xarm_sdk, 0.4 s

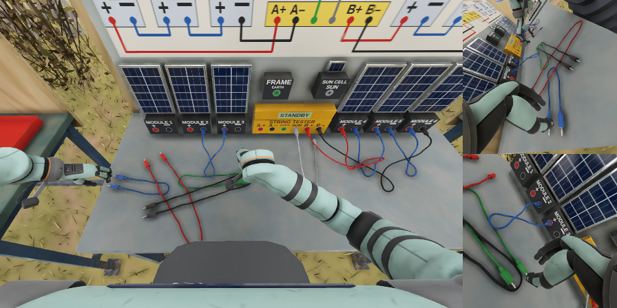R 401 -42 81, 6 -10 -99, 97 26 4, 27, tips 12 19 104, 18 59 105, 3 59 105. L 346 416 88, 13 5 -99, -42 91 -1, 26, tips 13 -20 105, 18 -59 106, 3 -59 105. Base. Head 0 54. Camera 72 3 631, 57 0 -82, 0 -100 0
right.set_servo_cartesian([401.0, -41.6, 81.4, 177.9, 6.5, 104.7])
right.set_gripper_position(284)
right.move_thumb(12.2, 19.4, 104.3)
right.move_index(18.1, 58.8, 105.0)
right.move_middle(3.4, 59.0, 105.2)
left.set_servo_cartesian([345.8, 415.9, 88.4, -179.6, 7.8, -155.3])
left.set_gripper_position(275)
left.move_thumb(13.0, -20.3, 104.5)
left.move_index(17.6, -59.1, 105.6)
left.move_middle(3.0, -58.9, 105.3)
base.move(0.0, 0.0, 0.0)
head.move(-0.1, 54.1)

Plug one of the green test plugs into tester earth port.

right.set_servo_cartesian([383.8, -28.0, 50.5, 178.0, 6.2, 98.9])
right.set_gripper_position(282)
right.move_thumb(12.2, 19.0, 104.2)
right.move_index(18.1, 58.7, 105.0)
right.move_middle(3.3, 59.2, 105.0)
left.set_servo_cartesian([345.6, 415.7, 88.5, -179.7, 7.8, -155.3])
left.set_gripper_position(274)
left.move_thumb(12.4, -20.9, 104.8)
left.move_index(17.6, -59.8, 105.7)
left.move_middle(3.0, -59.0, 105.3)
